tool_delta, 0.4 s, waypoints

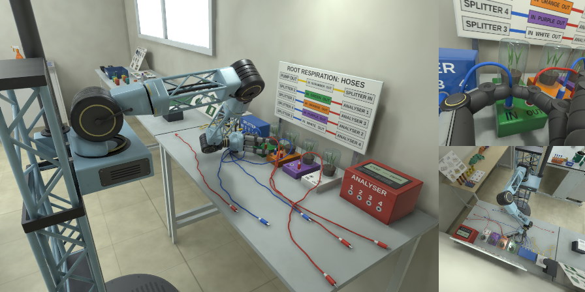R 214 585 1309, 97 2 24, 25 -6 -97, 0, tips 0 -14 159, 30 113 166, 0 8 161, -30 106 170. Base. Camera 659, 0 43 90, 100 0 0

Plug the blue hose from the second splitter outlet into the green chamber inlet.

R486501498500499499500t500512492i500493505m500483489r500494503 B500500499
